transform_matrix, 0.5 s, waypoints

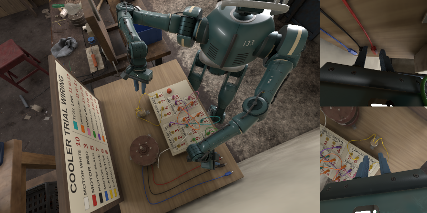R 417 -329 983, 32 -1 -95, 0 -100 1, 25. L 551 145 776, -18 62 -76, -96 -28 0, 32. Base. Camera 698 -46 1598, -35 -23 -91, -40 91 -8
right matrix: 0.947 -0.002 0.320 0.417 0.001 -1.000 -0.008 -0.329 0.320 0.007 -0.947 0.983; gripper: 0.025
left matrix: 0.215 -0.960 -0.181 0.551 -0.733 -0.281 0.620 0.145 -0.646 -0.001 -0.764 0.776; gripper: 0.032
base: 0.000 0.000 0.000

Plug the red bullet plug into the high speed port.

right matrix: 0.949 0.000 0.316 0.417 0.001 -1.000 -0.002 -0.329 0.316 0.003 -0.949 0.983
left matrix: 0.215 -0.960 -0.180 0.551 -0.733 -0.280 0.620 0.145 -0.645 -0.001 -0.764 0.774; gripper: 0.000
